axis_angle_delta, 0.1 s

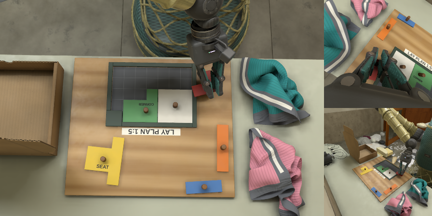R 580 -27 71, 57 18 -80, 30 -95 0, 11. Camera 834 -162 911, -23 1 -97, 2 100 1

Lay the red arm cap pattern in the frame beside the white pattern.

position: -0.6 -0.6 0.0; rotation: 0.06 0.00 1.00 9.0; gripper: 0.0
